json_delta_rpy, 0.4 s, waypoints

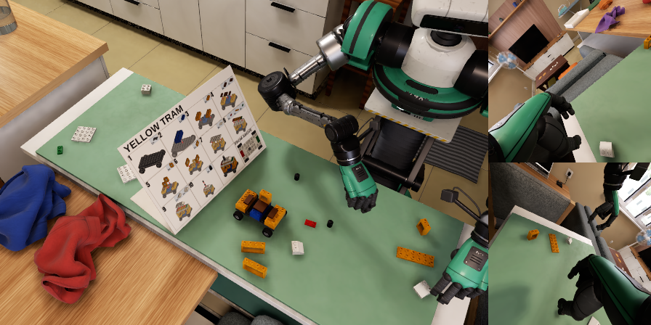R 453 -13 119, 1 -1 -100, 43 90 0, 27, tips 15 18 124, 15 76 126, 6 43 74, -10 40 66, -21 39 60. L 582 235 163, 0 -1 -100, -100 6 0, 39, tips 15 -20 125, 24 -74 126, 6 -74 126, -10 -40 66, -21 -39 59. Base. Camera 1104 48 1017, -52 -34 -78, -54 84 0

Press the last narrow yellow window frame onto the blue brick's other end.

{"right": {"position": {"x": -68.8, "y": 147.0, "z": -16.3}, "rotation": {"roll": 0.0, "pitch": 0.4, "yaw": -16.4}, "thumb": {"thumb_x": 0.1, "thumb_y": -0.2, "thumb_z": 0.0}, "middle": {"middle_x": 0.0, "middle_y": 0.0, "middle_z": 0.1}, "ring": {"ring_x": 0.0, "ring_y": 0.3, "ring_z": 0.4}, "little": {"little_x": 0.3, "little_y": -0.1, "little_z": 0.1}}, "left": {"position": {"x": 0.0, "y": 0.1, "z": -0.1}, "thumb": {"thumb_x": 0.0, "thumb_y": -0.7, "thumb_z": -0.8}, "index": {"index_x": 0.2, "index_y": -0.4, "index_z": -0.4}, "middle": {"middle_x": 0.0, "middle_y": -0.1, "middle_z": -0.6}, "ring": {"ring_x": 0.0, "ring_y": 0.0, "ring_z": 0.1}, "little": {"little_x": 0.2, "little_y": 0.0, "little_z": 0.1}}, "base": {"forward": 0.0, "left": 0.1, "turn_left": 0.0}}
